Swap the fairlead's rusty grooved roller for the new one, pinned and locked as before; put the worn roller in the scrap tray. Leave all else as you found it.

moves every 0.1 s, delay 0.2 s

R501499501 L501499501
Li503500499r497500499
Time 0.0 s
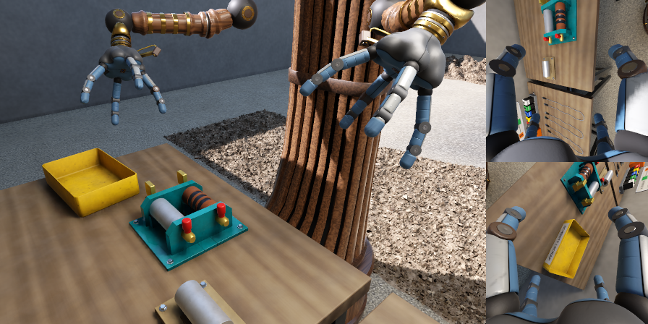C527 R417572489516571432419470449195t500390679i609500679m500609679r391500679e501518577 L552554395442579481511531594195t500610679i610500679m500390679r390500679e603517510

Li513500495r487500495
Li523500489r477500489
Li529500483r471500483
Li523500484r477500484
Li513500490r487500490
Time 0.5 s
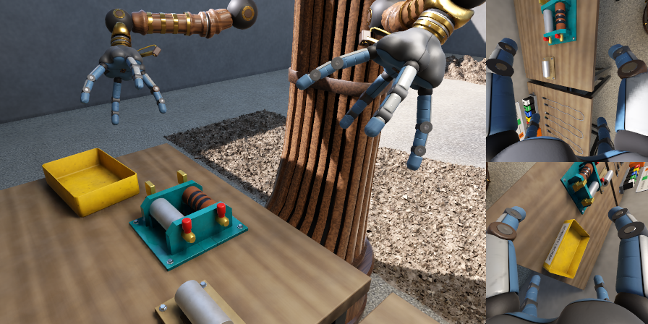C527 R417572489516571432419470449195t500390679i609500679m500609679r391500679e501518577 L552554395442579481511531594195t500610679i627500672m500390679r373500672e603517510

Li506500495r494500495
Li505500496r495500496
Li503500497r497500497
Ri503500499r497500499 Li501500499r499500499
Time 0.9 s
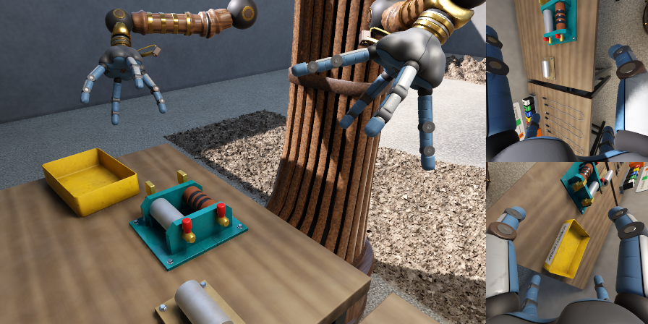C527 R417572489516571432419470449195t500390679i609500679m500609679r391500679e501518577 L552554395442579481511531594195t500610679i644500659m500390679r356500659e603517510

Ri513500494r487500494
Ri523500489r477500489 Li503500497r497500497
Ri526500486r474500486
Ri522500486r478500486
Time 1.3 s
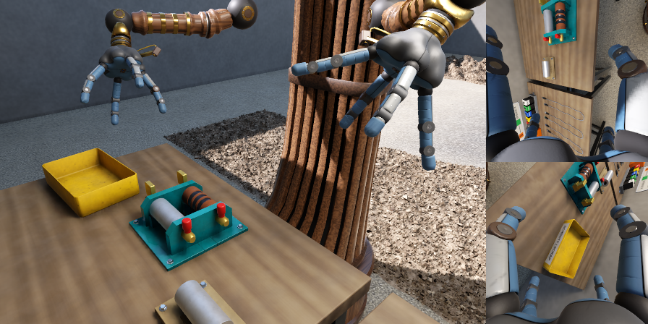C527 R417572489516571432419470449195t500390679i617500676m500609679r383500676e501518577 L552554395442579481511531594195t500610679i644500659m500390679r356500659e603517510

Ri515500488r485500488
hold
hold
hold
